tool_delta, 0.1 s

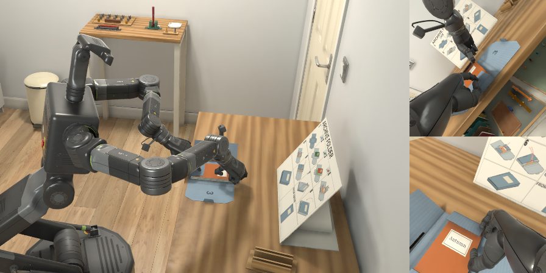R 143 1078 1438, -20 91 35, 97 23 -3, 32, tips 15 13 110, 16 76 109, 6 44 75, -10 40 66, -22 39 60. L -26 1087 1510, 28 96 8, -91 24 33, 0, tips 33 -78 95, 29 -110 121, 5 -40 64, -10 -38 59, -22 -38 55. Base. Camera 1098, 2 53 85, 100 -5 0

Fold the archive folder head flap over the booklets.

R499498503501499500502t500500500i499504502m500500499l500500500 L500501507496499500500t500500500i501506502m500500500r500500501l500500501 B500500500
